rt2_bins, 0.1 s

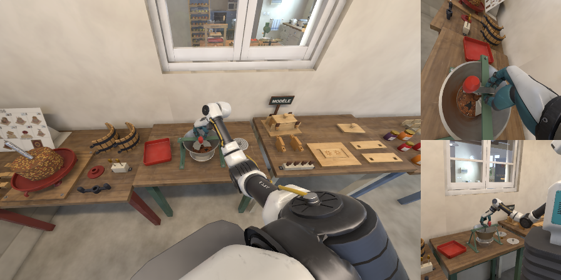R 585 -272 187, 0 0 -100, 78 63 0, 18, tips 15 31 124, 24 64 125, 6 64 125, -10 42 56, -22 42 51. Base. Head -29 47. Camera 62 -41 760, 60 -33 -73, -48 -87 0

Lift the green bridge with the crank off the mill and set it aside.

0 129 127 141 127 127 126 247 127 129 127 128 127 127 128 127 127 128 128 128 128 128 128 128 128 128 128 128
